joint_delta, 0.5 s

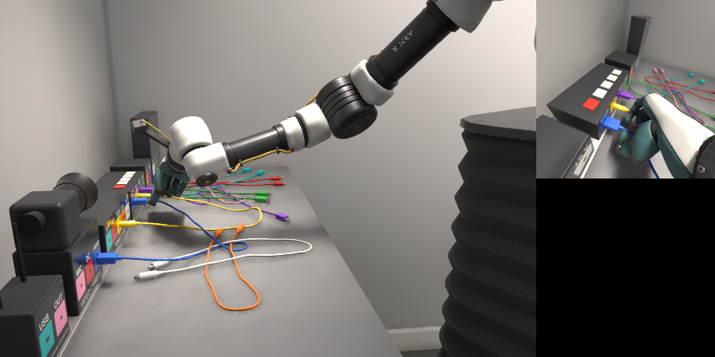R joints 7 45 60 -2 -63 126, 358 -731 819, 39 -25 -89, -51 -86 2, 7, tips 18 31 107, 18 62 108, 6 44 70, -10 40 65, -22 39 58. Torso joints 384. Base. Camera 706 177 1132, -58 -77 -26, -80 60 0

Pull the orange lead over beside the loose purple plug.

R304604770601430541505t500497499i499503500m500500504r500500501l500500501 B500500499
